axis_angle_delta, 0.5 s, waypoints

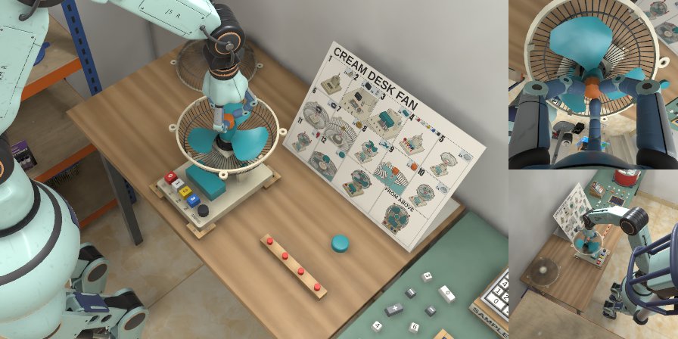R 435 -149 209, 1 0 -100, 1 -100 0, 24, tips 0 -21 132, 18 7 133, -15 12 133. Base. Camera -75 -794 1168, 39 43 -81, 74 -67 0

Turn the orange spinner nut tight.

position: 0.0 0.0 0.2; rotation: -0.01 0.00 1.00 3.4; gripper: 3.1; thumb: 0.0 -0.4 0.0; index: 0.3 0.2 0.0; middle: -0.4 0.2 0.0
base: 0.0 0.0 0.0
